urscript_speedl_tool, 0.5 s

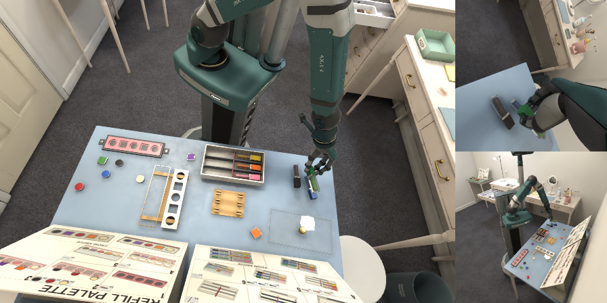R 351 718 327, -30 88 -37, 94 33 4, 16, tips 15 31 124, 21 61 126, 4 63 125. Base. Camera 1599, 8 88 47, 100 -9 0

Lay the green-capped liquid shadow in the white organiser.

speedl(in_tool([0.025, -0.119, 0.028, 0.22, -0.07, -0.65]), a=5)
rq_move(252)
set_thumb([0.000, 0.000, 0.000])
set_index([0.000, 0.000, 0.000])
set_middle([0.000, 0.000, 0.000])
set_base([0.000, 0.000, 0.000])
